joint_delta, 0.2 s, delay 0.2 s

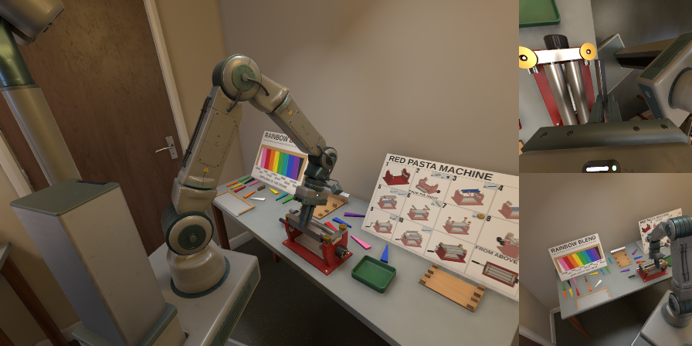R joints 38 25 -3 118 -4 63 -97, 309 -233 912, -38 22 -90, -77 46 44, 7. Torso joints 492. Base. Camera -308 -415 1371, 82 42 -38, 41 -91 -13

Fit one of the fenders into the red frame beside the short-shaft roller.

R495532503469494530498493 B500500500
